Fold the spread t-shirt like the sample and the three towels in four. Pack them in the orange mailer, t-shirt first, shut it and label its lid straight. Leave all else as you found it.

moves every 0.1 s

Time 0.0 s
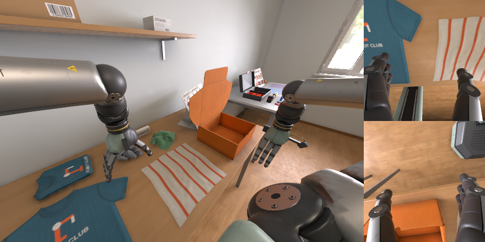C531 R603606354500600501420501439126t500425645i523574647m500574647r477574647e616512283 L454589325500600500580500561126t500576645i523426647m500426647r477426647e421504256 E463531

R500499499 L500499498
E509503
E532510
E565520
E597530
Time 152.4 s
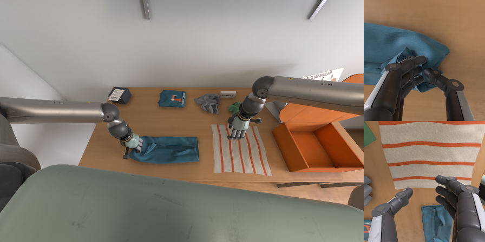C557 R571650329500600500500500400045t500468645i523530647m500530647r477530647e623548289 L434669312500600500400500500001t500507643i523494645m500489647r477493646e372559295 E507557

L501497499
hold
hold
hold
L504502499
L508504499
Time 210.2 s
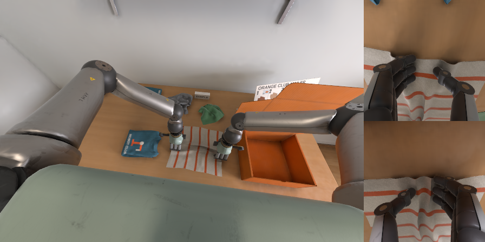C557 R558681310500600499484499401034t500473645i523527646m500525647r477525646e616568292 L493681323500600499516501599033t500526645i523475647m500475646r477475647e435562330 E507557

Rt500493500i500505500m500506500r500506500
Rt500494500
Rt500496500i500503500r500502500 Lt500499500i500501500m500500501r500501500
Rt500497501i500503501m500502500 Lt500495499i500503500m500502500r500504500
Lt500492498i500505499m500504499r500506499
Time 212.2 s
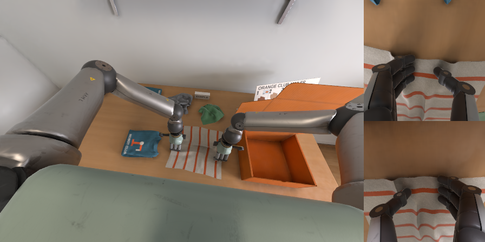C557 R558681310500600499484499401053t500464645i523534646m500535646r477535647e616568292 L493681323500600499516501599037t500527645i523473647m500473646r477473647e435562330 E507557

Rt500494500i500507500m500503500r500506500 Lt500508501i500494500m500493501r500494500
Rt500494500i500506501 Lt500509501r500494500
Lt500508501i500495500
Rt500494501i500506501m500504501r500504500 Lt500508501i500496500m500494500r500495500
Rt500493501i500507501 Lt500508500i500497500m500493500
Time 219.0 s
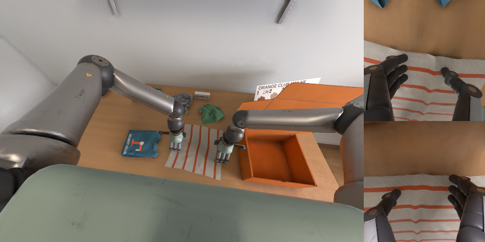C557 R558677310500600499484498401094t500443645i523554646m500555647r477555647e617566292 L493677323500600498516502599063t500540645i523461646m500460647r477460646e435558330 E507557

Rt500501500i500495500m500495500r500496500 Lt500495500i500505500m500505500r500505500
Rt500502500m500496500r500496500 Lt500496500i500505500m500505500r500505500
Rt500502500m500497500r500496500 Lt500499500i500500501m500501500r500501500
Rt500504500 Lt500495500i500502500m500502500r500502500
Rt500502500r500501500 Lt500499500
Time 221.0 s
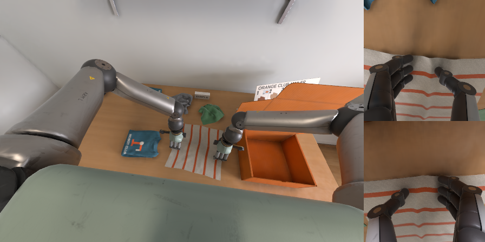C557 R558680311499600499478499402055t500461645i523534646m500534647r477534647e616568292 L493680326499600499522501598042t500529645i523470646m500470647r477470647e436561330 E507557

R499500499500501500500t500505500i500496500m500496500r500496500 L500501500500501500500t500501500i500501500m500502500r500502500
R500500499t500505500 Li500501500m500501500
R500501499t500505500 L499501499
R500502499t500502500r500499500 L499502499
R499502500t500505499i500497499m500497499r500496499 L499502499
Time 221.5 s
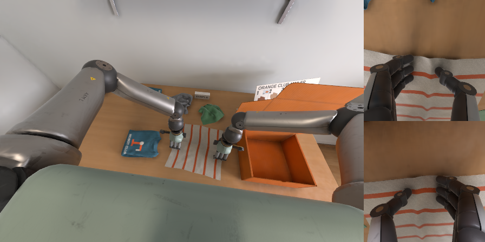C557 R558681311499600499477499403047t500466645i523531647m500531647r477531647e616569292 L493681326499600499523501597041t500530645i523471646m500471647r477471647e436562330 E507557

R499501499t500502500i500499500m500499500r500499500
Rt500504500i500498500m500498500r500498500
Rt500507499i500497500m500497500r500497500 Lt500499500i500502500m500502500r500502500
Rt500510498i500495499m500495499r500495499 Lt500498500i500501500r500501500
Rt500510498i500495499m500495499r500495499 Lt500494499i500503499m500503499r500503499
Ri500495500m500496500r500495499 Lt500490498i500505499m500505499r500505499
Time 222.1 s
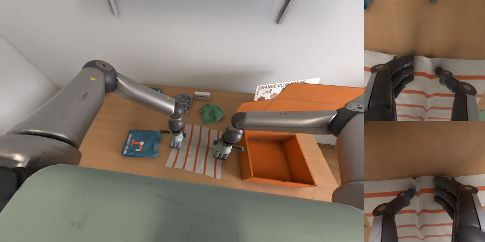C557 R558681311499600499477499403033t500475643i523526646m500525646r477525646e616569292 L493681326500600499523501597039t500529645i523472646m500473646r477472646e436562330 E507557

Rt500502500r500497500 Lt500490498m500505499r500505499
Rm500498500 L499501499i500504499m500505499r500505499
Rt500499501 Lt500494499i500504500m500505500r500504500
Rt500501501i500498500m500498500r500498500 Li500504500r500504500
Lt500496499i500504500m500504500r500504500
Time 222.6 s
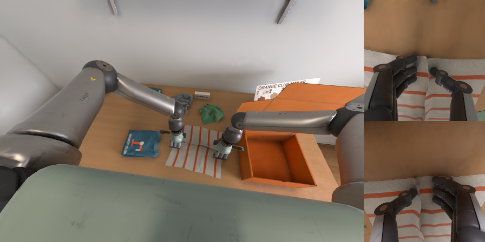C557 R558681311499600499477499403028t500477643i523523646m500523646r477522646e616569292 L493681326499600499523502597022t500519643i523478645m500479645r477479645e436562330 E507557

Rt500504500i500497500m500497500r500497500 Lt500496499i500504500m500504500r500504500
Rt500506499i500496500m500496500r500496500
Rt500506498i500495499m500496499r500496499 Lt500497500i500503500m500503500r500503500
Rt500506498i500495499m500496499r500496499 Lt500497500m500503500r500503500
Rt500505499m500496500r500496500 Lt500497500i500502500r500503500
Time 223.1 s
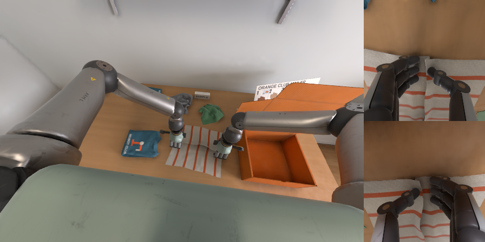C557 R558681311499600499478499403018t500483642i523518645m500518645r477517645e616569292 L493681326499600499523502597014t500515642i523483645m500483645r477483645e436562330 E507557

Ri500497500m500497500r500497500 Lt500497500i500502500m500503500r500503500
R499500500501500499500i500497500m500497500 Lt500497500i500503500
Rt500503500i500497500m500497500r500497500 Lm500503500r500502500
R500499499i500497500m500497500 L499500500501500499500t500497500i500503500r500502500
Rt500503500r500497500 Lm500503500r500503500
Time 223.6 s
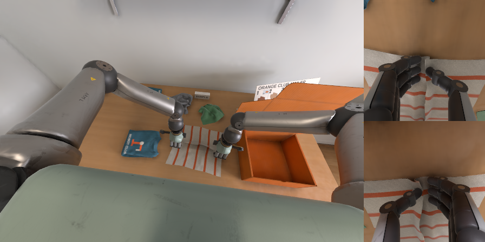C557 R558681311500600499477499403009t500487642i523514645m500514645r477513645e616569292 L493681326500600499523501597008t500511642i523486645m500486645r477486645e436562330 E507557

Ri500497500m500497500 Li500502500
Rt500503500r500497500 Lt500497500i500502500m500503500r500503500
Ri500497500m500497500 L500500499i500502500
Rt500503500r500497500 Lt500497499i500502500m500504499r500502500
Rt500503499i500497499m500497499 Lt500497499i500503500r500502500
R499499499t500503499m500497499r500497499 Lm500503499r500502500
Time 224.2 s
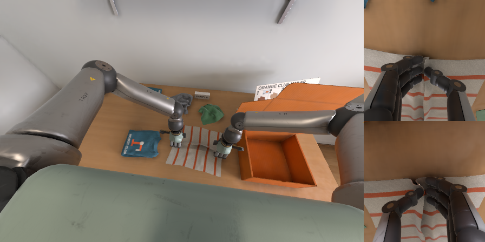C557 R558681311500600499477500403002t500490642i523510645m500510645r477509645e616569292 L493681326500600499523501597001t500508642i523490645m500489645r477490645e435562330 E507557

Rt500503499i500497500 L499499499
L499499499501500500500t500497500m500503500r500502500
Rm500498500r500499500 Li500501500
R500498499t500503500m500497500 L499499499i500502500
R500497499r500499500 L499498499t500496499m500504499r500502500
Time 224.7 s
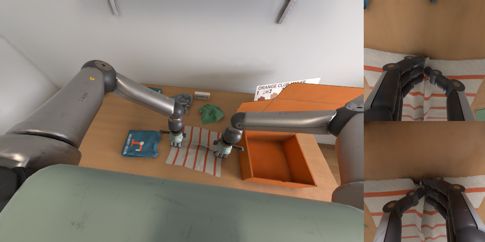C557 R558681311500600500478500403000t500492642i523508645m500509646r477507645e616569292 L493681326500600500523500597000t500507643i523491645m500489646r477492645e435562330 E507557

Ri500499500 L500498499i500503500
R499498500t500503499i500498500m500496499r500498500 L500498499m500505499
Lt500496498r500502499
Rt500503499r500498500 Li500502499
Rt500504499i500498500r500498500 Lt500495498m500506498
Rm500495499 Lr500501500
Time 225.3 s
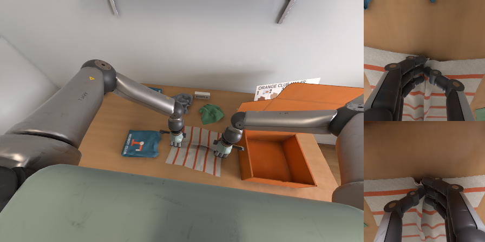C557 R558680311500600500478500403000t500493643i523505645m500509646r477505645e616569292 L493680326500600500523500597000t500507642i523494645m500490646r477494645e435561330 E507557

R500496499e501495501 L499496500
R500490499t500504498m500494498r500498499e502492501 L498490500
R499484500i500499500e502491501 L498484500500499500500
R499479501500499500500r500498500e502489501 L498480500r500501500
R499475503t500504499e502485502 L497475501500499500500
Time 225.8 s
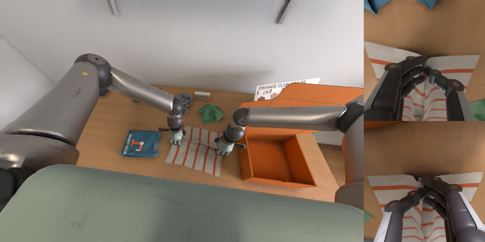C557 R557673312500600500478500402000t500493642i523504645m500509647r477504645e617564292 L492673326500600500522500598000t500506643i523494645m500490647r477495645e434557330 E507557

R499472504500499500500 L495472501
R498471505500498500500i500499500m500494498 L495470501500498500500i500501500
R497470506500498500500t500505498r500498499 L494470502500497500500
R496470507500498499500m500493497 L494471503
R496471509500497499500i500499499 L494471504500498500500
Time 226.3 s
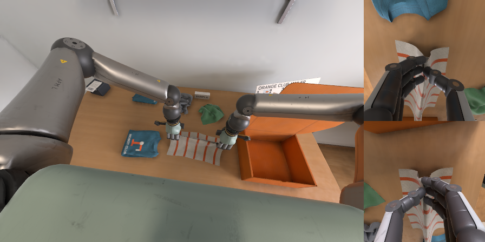C557 R556658315500600500481500402000t500494643i523503645m500509647r477503645e618555293 L490659328500600500519500598000t500506643i523495645m500490647r477495645e427547330 E507557

R496472510500497500500 L493471505500497500500
R497472510500498500500e493474505 L494472504500497500500e492480497
R497473510500498499500e492471507 L495473504500498501500
R498475510500497499500e495478504 L495475504499498501500
R499480508e497484502 L496480503499498500500
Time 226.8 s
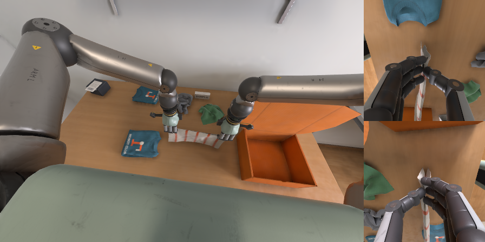C557 R555643322500600500487500401000t500494643i523502644m500509647r477503645e616543295 L487643331500600500514500599000t500506643i523495645m500490647r477495645e423537328 E507557

R499485506500499500500e496486502 L497485502500498500500
R499491503e496490502 L498491501
R499496501 L499496500
hold
hold
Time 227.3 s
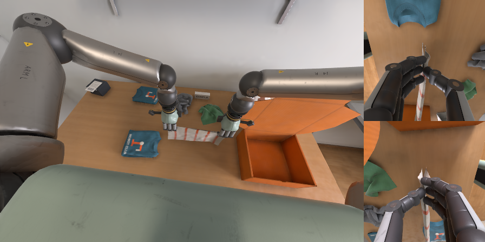C557 R554640323500600500487500401000t500494643i523502644m500509647r477503645e615539295 L487640332500600500512500599000t500506643i523495645m500490647r477495645e421534327 E507557

hold
hold
hold
hold
hold
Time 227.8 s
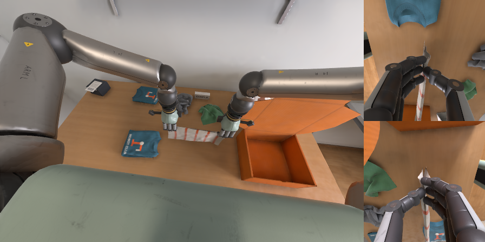C557 R554640323500600500487500401000t500494643i523502644m500509647r477503645e615539295 L487640331500600500512500599000t500506643i523495645m500490647r477495645e421534327 E507557

hold
hold
hold
hold
hold
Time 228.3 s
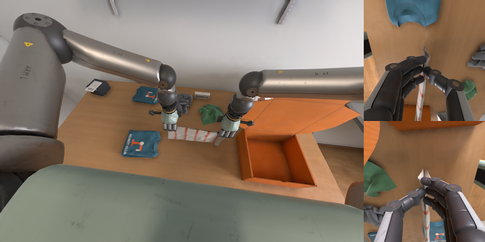C557 R554640323500600500487500401000t500494643i523502644m500509647r477503645e615539295 L487640331500600500512500599000t500506643i523495645m500490647r477495645e421534327 E507557

hold
hold
R500505497501500500500 L499505497501500500500
R500511495502500500500 L499511495503500500500
R499517492503500500500 L499516493504500499500
R499520489505500499500 L498520490504500499500
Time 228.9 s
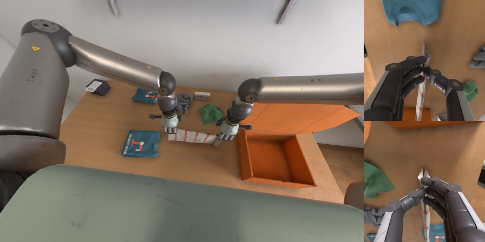C557 R554646321500600504487504401000t500494643i523502644m500509647r477503645e615542295 L487646330501600504512496599000t500506643i523495645m500490647r477495645e422537328 E507557

R498523485505500499500 L497523486505500500500
R497524482504500499500 L497524483505500500500
R497524480504500500500 L497524480504500499500
R497523479505500500500 L496524478504500499500
R497523478505500500500e498517500 L496523478505500499500
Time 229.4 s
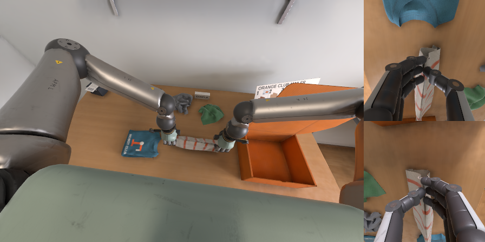C557 R553659312501599512487512402000t500494643i523502644m500509647r477503645e615551295 L485659320502599512513488598000t500506643i523495645m500490647r477495645e424547329 E507557

R497522478505500499500e497516503 L497522478505500500500e511519503
R497522477504500499500 L497522478505500500500e513518503
R497521476504500500500 L496521477505500499500e512520500
R497520476505500500500 L496520476504500499500
R497519475504500499500 L496519475504500500500
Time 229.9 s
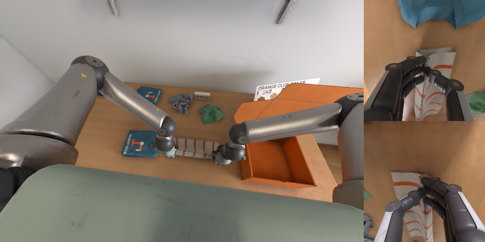C557 R551670301502598520488520403000t500494643i523502644m500509647r477503645e613562296 L484670309503598519512480597000t500506643i523495645m500490647r477495645e431558330 E507557

R496518474504500499500 L496518475504500500500
R496516474504500500500e502531489 L496517474504500499500e506535494
R497514475503500500500e504530487 L497514475503500499500e504534493
R497511477502500500500m500493498 L497511477502500500500
R497508482 L497508482
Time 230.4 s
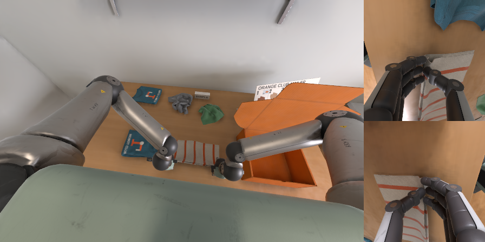C557 R550679287503597525488526404000t500494643i523502644m500509647r477503645e612576293 L482679296503597525512474596000t500506643i523495645m500490647r477495645e437573328 E507557

R498505487 L497505486
R499502493m500493497 L498502492
R499500497
L500500499
hold
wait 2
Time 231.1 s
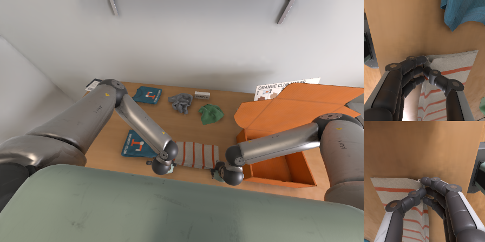C557 R550680285503597525488526404000t500495642i523502644m500508647r477502644e612578292 L482680293503597525512474596000t500506643i523495645m500490647r477495645e439576327 E507557

R499499498498500500500t500503499i500501501m500495498 L500499498498500500500t500497499
R499499496496500500500t500499500i500503501m500497498r500503501 L499499496496500500500t500501500i500497501m500503499r500498500
R499499496495500500500t500492502i500509502m500503499r500509502 L498499496495500501500t500508502i500492502m500497500r500492501
R499499496494500501500t500494503i500506502m500501500r500507502 L499499496494500501500t500506502i500494502m500499500r500494501
R499498496493500501500t500492502i500508501m500504500r500509501 L499499496493500501500t500509502i500493501m500495500r500492501
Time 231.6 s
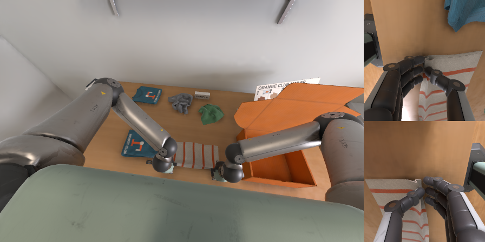C557 R549680283502598518488518402001t500491644i523508646m500509646r477508646e612577292 L482680292502598518513482597004t500510644i523490646m500489646r477490646e436575327 E507557

R499498495493500501500t500496501i500503500m500502500r500504500 L500498495493500500500t500504501i500497501m500498500r500497501
R498498494494500501500t500494500i500506500m500505500r500506500 L499498493493500500500t500506500i500495500m500495500r500495500
R499498492494500501500t500498500i500502500m500502500r500501500 L498498492493500501500t500502500i500498500m500498500r500498500
R499498490494500500500t500495500i500504500m500504500r500504500 L499498490494500501500t500505500i500495500m500495500r500495500
R498499488495500500500t500498500m500502500r500502500 L499499488495500500500t500502500i500498500m500498500r500498500
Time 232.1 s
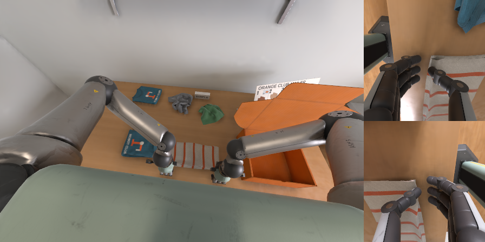C557 R549679279501600506487506401011t500485645i523514646m500514647r477513646e613575292 L481679288501600506513494599014t500516645i523485646m500484646r477485646e431573327 E507557

R498499487495500501500t500495500i500505500m500505500r500505500 L498500487496500500500t500505500i500495500m500495500r500495500
R498499486495500501500t500498500i500502500m500502500r500502500 L498499486496500501500t500502500i500498500m500499500r500498500
R498499486t500495500i500504500m500505500r500505500 L498499485t500505500i500495500m500496500r500495500
R498499485t500498500i500502500m500502500r500502500 L498499485t500502500i500498500m500498500r500498500
R498498486t500495500i500505500m500505500r500505500 L498498486t500505500i500495500m500495500r500495500
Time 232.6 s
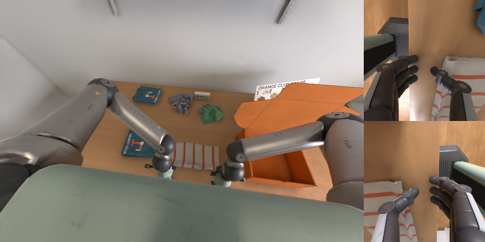C557 R548679272500600500487500401021t500480645i523518646m500519647r477519646e613577292 L480679280500600500513500599024t500521645i523479647m500480646r477479646e432576327 E507557

R498495489t500498500i500502500m500502500r500502500 L498495489t500502500i500499500m500498500r500499500
R499490492t500495500i500505500m500505500r500505500 L498490492t500505500i500496500m500495500r500496500
R499485496t500493500i500507500m500507500r500507500e495489508 L499485496t500507500i500493500m500493500r500493500
R500480502t500490500i500510500m500510500r500510500e496484510 L501480502t500509500i500491500m500492500r500491500e502482505
R501476508 L501476509m500494500e499476507
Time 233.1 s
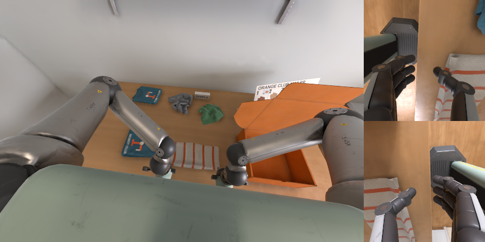C557 R548673269500600500487500401036t500473645i523526646m500526647r477526646e611574295 L480673278500600500513500599038t500528645i523472647m500472647r477472646e434572328 E507557

R502475517 L502475516e492474506
R503476522t500497500 L503476521i500499500r500499500e487473505
R502481521500500499500 L502481521e486476504
R501487517 L502486517e489483502
R500493509 L501492509e493491501
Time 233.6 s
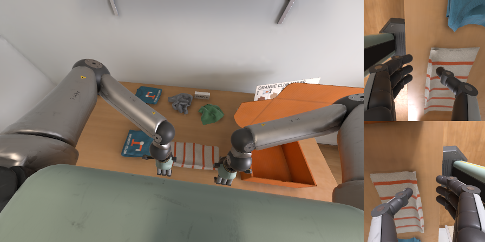C557 R549662280500600500487500401046t500468645i523531646m500531647r477531646e614562296 L481662288500600500513500599046t500533645i523469647m500469647r477469646e430560330 E507557

L500497502500500500500e497497500
L500500499e497499501
hold
hold
R497499502500503500500 L500497504
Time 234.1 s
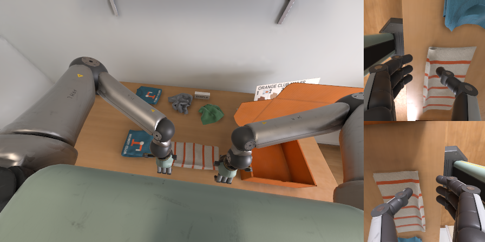C557 R549661280500600500487500401046t500468645i523531646m500531647r477531646e614561296 L481661289500600500513500599046t500533645i523469647m500469647r477469646e429559330 E507557

R495499504500507500500t500499500i500501500 L500494510500501500500
R493499506500510500500 L501491516
R491499507500513500500m500501500r500501500 L502489519500502500500
R489499508500515500500t500499500 L503488522500503500500
R488499509500516500500t500499500i500501500 L504487524500503500500
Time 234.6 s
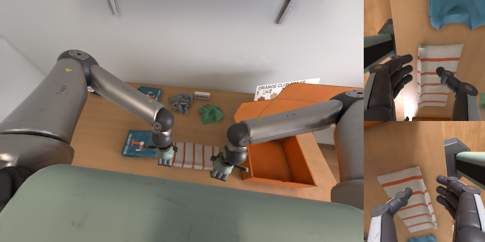C557 R545661284500600500467500405047t500467645i523532646m500532647r477532646e610562299 L483656298500600500516500599046t500533645i523469647m500469647r477469646e425553329 E507557

R487499510500517500500m500501500r500501500 L505488525500503500500
R487499510500517500500t500498500m500501500r500501500 L505491525500503500500
R488499509500517500500 L505494525501503500500
R488500509500517500500i500501500m500501500r500501500e485495509 L506496524501503500500e500492501
R487501509500517500500m500501500e485493510 L507498523500503500500e502493501
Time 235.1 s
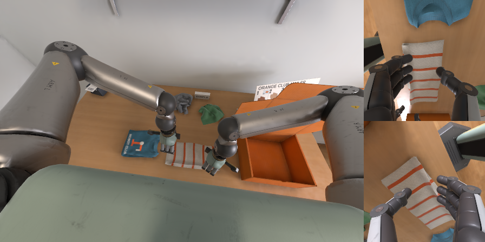C557 R539661289500600499441499419049t500466645i523532646m500532647r477532646e604561303 L485652311500600500521500598046t500533645i523469647m500469647r477469646e423548329 E507557

R486501511501517500500e486499508 L508499524500504500500
R486502511500516500500 L510500523500505500500
R485503510500517500500t500499500i500501500m500501500r500501500 L511499522500505500500
R484504510500517500500e483500508 L512499523501505499500
R485506510500517500500m500501500e481495509 L513499523501504499500
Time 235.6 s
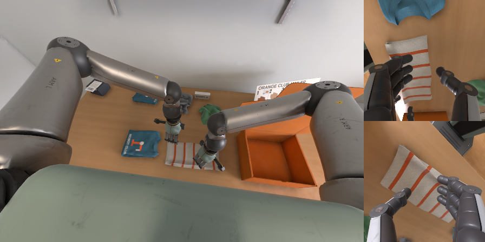C557 R530663296500600500417500445051t500465645i523533646m500533647r477533646e595562307 L491652325500600500530500595046t500533645i523469647m500469647r477469646e426546330 E507557

R486506510500517500500m500501500r500501500e483497507 L513499522500504500500
R486506509501517500500 L515499521500505500500
R487507508501517500500 L516499521500505500500
R488508507500517500500t500499500i500501500m500501500r500501500 L517499521501504500500
R489508506500517500500 L517499521501504500500
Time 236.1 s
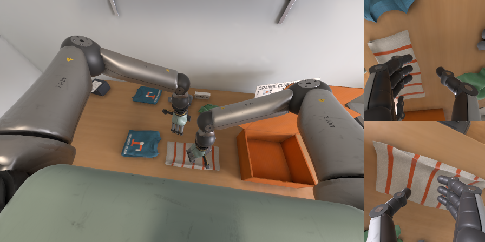C557 R523667302500600500403500475052t500465645i523534646m500534647r477534646e587564310 L500652338500600500538500593046t500533645i523469647m500469647r477469646e435546331 E507557

R490508505500516500500 L517500521500505500500
R491509504500513500500t500499500 L519501520500505500500
R493510503501510501500 L521504520501505500500
R493512502501508501500 L524508519501505500500
R494513501500507500500 L527511518500505500500
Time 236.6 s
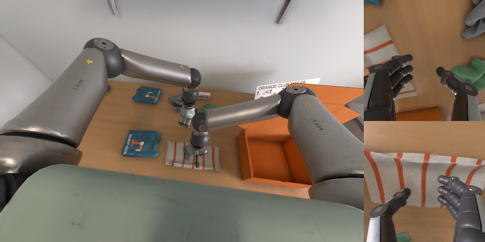C557 R519673304500600500400500498053t500464645i523534646m500535647r477534646e584570310 L511655350500600500547501589046t500533645i523469647m500469647r477469646e448548331 E507557

R495513501500506500500 L528513516500505500500
R497512501500505500500 L526513514501504499500
R498509500500504501500 L521510510501503499500
R498506499500503501500 L514507506501503500500
R498503499 L507503503
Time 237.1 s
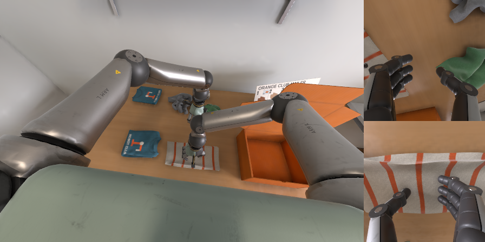C557 R517679305499600499400499507053t500464645i523534646m500535647r477534646e582574309 L523661357500600499553501585046t500533645i523469647m500469647r477469646e464554328 E507557

hold
hold
hold
R500502499
R500504499
